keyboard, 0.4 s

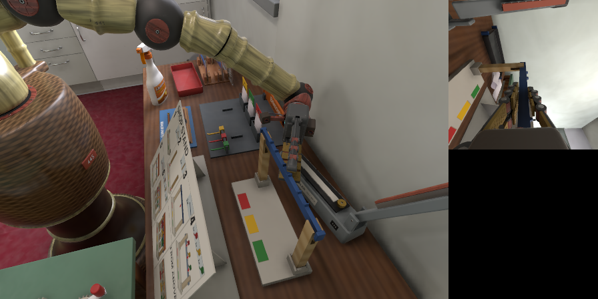R 121 407 336, -26 0 -97, 1 -100 0, 21. Base. Camera 1253, -4 71 70, 100 5 0

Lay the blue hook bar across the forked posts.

> a1 f24 e1 x21
